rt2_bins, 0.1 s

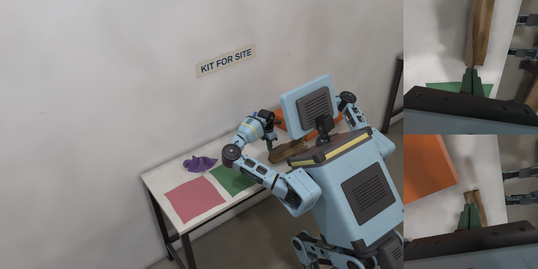R 436 -126 79, -11 -8 -99, -99 3 11, 2. L 448 101 92, -10 -3 -99, -98 15 9, 1. Base. Camera -668 1016 1213, 75 -34 -56, -49 -86 -13

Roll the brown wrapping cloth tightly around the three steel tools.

0 126 128 128 129 130 128 255 125 128 128 128 130 128 255 128 128 128
